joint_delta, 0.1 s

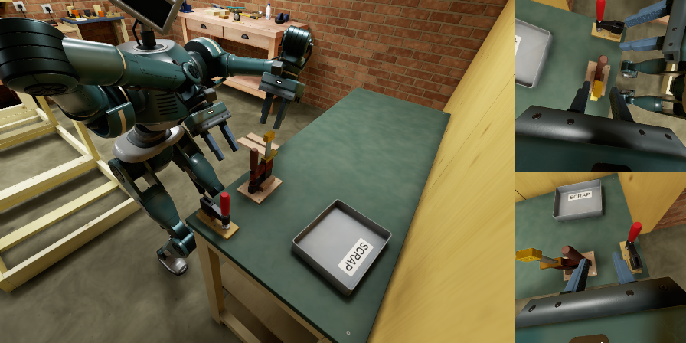R joints 133 30 -110 138 -102 81 115, 384 -107 185, 66 -9 -74, -13 -99 1, 44. L joints 89 24 -59 93 102 -98 155, 442 20 233, -5 -41 -91, -99 13 -1, 36. Torso joints 289. Base. Camera 704 -517 568, -36 66 -66, 86 51 4

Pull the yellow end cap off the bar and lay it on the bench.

L474509493515486518493500 B500500500
